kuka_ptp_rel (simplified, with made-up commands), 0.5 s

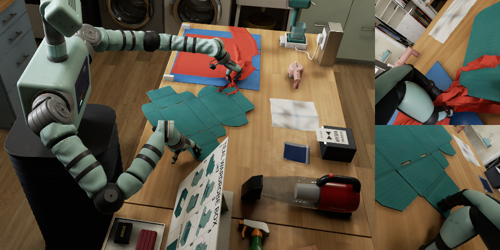R joints 44 45 -41 114 73 -91 58, 468 -127 919, -7 -3 -100, 86 50 -7, 81, tips 13 -11 103, 18 89 104, 4 89 105. L joints 61 47 -40 48 79 -56 13, 690 373 923, 8 4 -100, -99 14 -7, 0, tips 15 -21 104, 17 -35 103, 4 -33 103. Torso joints 276. Base. Camera 476 -1103 1966, 0 74 -67, 100 2 2

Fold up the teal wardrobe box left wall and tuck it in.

R: PTP_REL {A1 0.15, A2 -0.18, A3 -0.16, A4 0.03, A5 -0.06, A6 -0.26, A7 0.30}
R: SET_middle({middle_x 0.1, middle_y -0.2, middle_z -0.9})
L: PTP_REL {A1 -2.64, A2 2.49, A3 0.00, A4 0.96, A5 -9.37, A6 11.29, A7 -2.49}
L: GRIP(0.0)
SET_base({forward 0.0, left -0.2, turn_left -0.04})
